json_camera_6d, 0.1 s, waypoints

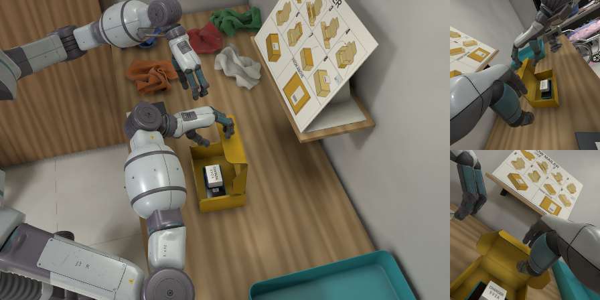R -30 -41 1322, 42 46 78, 85 -49 -17, 49, tips 21 25 153, 29 95 154, 6 93 154. L -110 -198 1440, 11 73 68, -59 -50 63, 52, tips 21 -22 153, 30 -94 155, 6 -95 154. Base. Camera 1239, 0 -63 -78
{"right": {"position": [-0.030, -0.041, 1.322], "rotation": [-0.305, -0.739, 0.601, 0.855, -0.491, -0.169], "gripper": 0.049, "thumb": [0.021, 0.025, 0.153], "index": [0.029, 0.095, 0.154], "middle": [0.006, 0.093, 0.154]}, "left": {"position": [-0.110, -0.198, 1.440], "rotation": [-0.801, 0.470, -0.372, -0.589, -0.500, 0.635], "gripper": 0.052, "thumb": [0.021, -0.022, 0.153], "index": [0.030, -0.094, 0.155], "middle": [0.006, -0.095, 0.154]}, "base": [0.000, 0.000, 0.000]}

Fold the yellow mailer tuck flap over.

{"right": {"position": [-0.026, -0.042, 1.295], "rotation": [-0.412, -0.699, 0.584, 0.836, -0.545, -0.063], "gripper": 0.053, "thumb": [0.021, 0.022, 0.153], "index": [0.030, 0.095, 0.154], "middle": [0.006, 0.095, 0.154]}, "left": {"position": [-0.109, -0.198, 1.440], "rotation": [-0.800, 0.471, -0.371, -0.589, -0.502, 0.633], "gripper": 0.053, "thumb": [0.022, -0.022, 0.153], "index": [0.030, -0.094, 0.155], "middle": [0.006, -0.095, 0.154]}, "base": [0.000, 0.000, 0.000]}
